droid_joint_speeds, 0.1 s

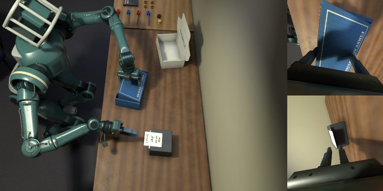R joints 47 65 -51 111 -163 40 -27, 607 -310 92, 96 9 -27, -27 1 -96, 22. L joints 111 7 -106 72 -70 82 -29, 518 -10 93, 9 -1 -100, 100 -2 9, 98. Torso joints 189. Base. Camera 694 -862 1374, -6 52 -85, 98 20 6

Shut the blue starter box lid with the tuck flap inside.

[-0.56, -0.33, 0.68, -0.11, -0.08, 0.02, -0.52, 0.80, 0.00, 0.00, 0.00, 0.00, 0.00, 0.00, 0.00, 0.11, 0.000, 0.000, 0.000, 0.00]
